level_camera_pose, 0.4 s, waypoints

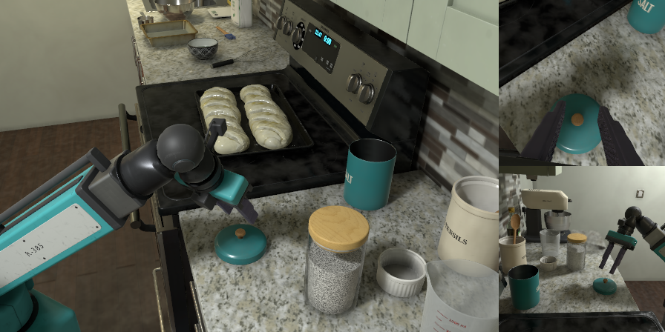R -24 588 748, 31 83 46, 83 0 -56, 46. Camera 685, -1 54 84, 100 1 0
R494647437531583546583500444046

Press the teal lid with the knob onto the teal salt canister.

R494650438530583547585500447046
